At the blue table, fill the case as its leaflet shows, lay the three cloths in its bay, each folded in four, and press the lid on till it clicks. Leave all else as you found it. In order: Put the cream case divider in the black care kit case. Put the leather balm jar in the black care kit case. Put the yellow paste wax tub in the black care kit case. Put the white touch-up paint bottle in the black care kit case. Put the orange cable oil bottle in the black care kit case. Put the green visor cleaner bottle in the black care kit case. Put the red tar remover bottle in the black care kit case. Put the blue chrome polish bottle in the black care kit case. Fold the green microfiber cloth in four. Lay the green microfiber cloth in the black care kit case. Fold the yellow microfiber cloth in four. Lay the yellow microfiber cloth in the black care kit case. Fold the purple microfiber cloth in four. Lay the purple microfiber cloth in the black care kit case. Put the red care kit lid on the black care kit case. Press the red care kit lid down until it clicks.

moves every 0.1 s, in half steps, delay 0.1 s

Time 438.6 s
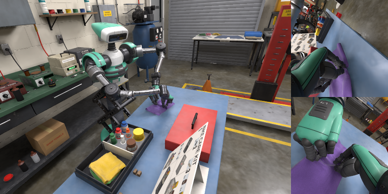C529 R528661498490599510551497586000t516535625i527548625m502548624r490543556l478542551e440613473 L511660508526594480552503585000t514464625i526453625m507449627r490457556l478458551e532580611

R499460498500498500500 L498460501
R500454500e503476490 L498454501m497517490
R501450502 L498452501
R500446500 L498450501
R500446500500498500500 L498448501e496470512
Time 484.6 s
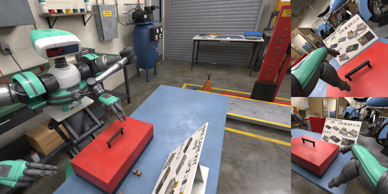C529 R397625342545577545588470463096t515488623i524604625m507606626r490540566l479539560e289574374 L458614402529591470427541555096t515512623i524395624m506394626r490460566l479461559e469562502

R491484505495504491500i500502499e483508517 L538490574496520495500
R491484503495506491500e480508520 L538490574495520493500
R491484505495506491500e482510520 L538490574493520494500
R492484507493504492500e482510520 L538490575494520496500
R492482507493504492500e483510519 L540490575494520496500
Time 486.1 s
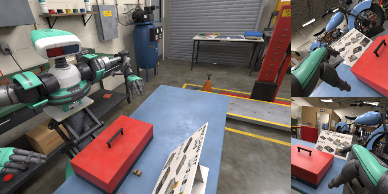C529 R393614344562572530577451459096t515488623i523602626m507607626r490540566l479539560e278582387 L481607446521583448460556573096t515512623i524394624m506394626r490460566l479461559e450583573

hold
hold
hold
hold
hold
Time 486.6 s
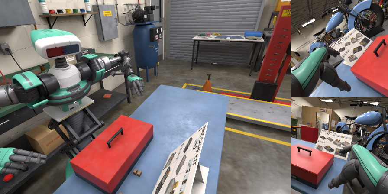C529 R393615344562572530577451459096t515488623i523602626m507607626r490540566l479539560e278582387 L481607446521583448460556573096t515512623i524394624m506394626r490460566l479461559e450583573

hold
hold
hold
hold
hold
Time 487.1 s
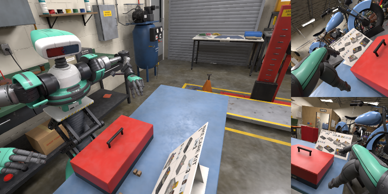C529 R393615344562572530577451459096t515488623i523602626m507607626r490540566l479539560e278582387 L481607446521583448460556573096t515512623i524394624m506394626r490460566l479461559e450583573

done
